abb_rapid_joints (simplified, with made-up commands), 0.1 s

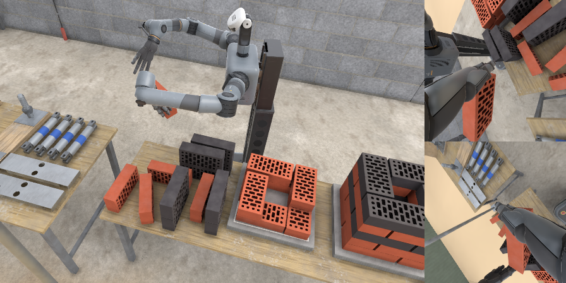R joints 89 45 -57 84 -74 55 -36, 575 153 638, 12 99 -3, 32 -7 -94, 26, tips 58 103 74, 33 142 97, 6 148 107, -23 153 85. L joints 110 105 -105 88 -46 95 6, 493 371 536, 57 -34 -74, 82 28 50, 28, tips 58 -103 74, 33 -142 96, 6 -153 101, -22 -144 97. Torso joints 637. Base. Camera 171 1457 1455, 1 -69 -72, -100 -6 5
T_ROB_R: MoveAbsJ [89.2,45.1,-57.5,83.7,-74.5,54.6,-36.0], v10, fine, tool0;
T_ROB_R: g_MoveTo 25.9;
T_ROB_R: Set_thumb [58.1,103.0,73.6];
T_ROB_R: Set_index [33.3,142.4,96.6];
T_ROB_R: Set_middle [5.6,148.3,107.2];
T_ROB_R: Set_ring [-22.9,153.0,84.6];
T_ROB_L: MoveAbsJ [109.9,104.9,-104.8,88.2,-45.6,95.1,5.9], v10, fine, tool0;
T_ROB_L: g_MoveTo 28.0;
T_ROB_L: Set_thumb [57.9,-103.1,74.2];
T_ROB_L: Set_index [33.3,-142.5,96.3];
T_ROB_L: Set_middle [5.6,-152.8,101.5];
T_ROB_L: Set_ring [-21.9,-144.4,96.8];
Set_torso [637.1];
Set_base [0.0,0.0,0.0];

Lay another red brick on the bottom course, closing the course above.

T_ROB_R: MoveAbsJ [88.1,44.4,-56.5,85.4,-72.8,51.5,-31.0], v150, fine, tool0;
T_ROB_R: g_MoveTo 25.2;
T_ROB_R: Set_thumb [58.2,102.9,73.6];
T_ROB_R: Set_index [33.2,142.6,96.5];
T_ROB_R: Set_middle [5.6,151.0,103.4];
T_ROB_R: Set_ring [-18.9,119.0,117.4];
T_ROB_L: MoveAbsJ [110.2,105.1,-104.6,89.2,-43.5,92.2,12.6], v100, fine, tool0;
T_ROB_L: g_MoveTo 27.5;
T_ROB_L: Set_thumb [58.3,-102.9,73.6];
T_ROB_L: Set_index [32.7,-141.7,97.0];
T_ROB_L: Set_middle [5.6,-152.7,102.0];
T_ROB_L: Set_ring [-18.8,-122.0,115.0];
Set_base [0.0,0.0,-0.7];
